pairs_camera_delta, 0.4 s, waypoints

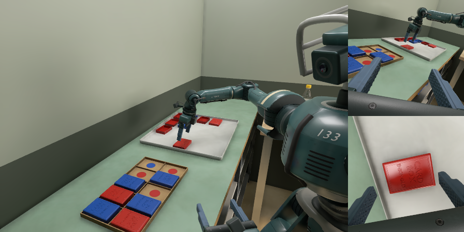R 51 95 1139, -19 89 41, 44 -30 85, 103. L 109 233 552, -17 -34 93, 99 -6 16, 80. Base. Camera 549, 0 -94 -34

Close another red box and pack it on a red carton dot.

R: position x=+2 y=-1 z=+4 rotation rx=+0.0 ry=+0.2 rz=-0.1 | L: position x=+1 y=+0 z=+0 rotation rx=+0.0 ry=-0.4 rz=-0.1 | base forward=+0 left=+0 turn_left=+0.0
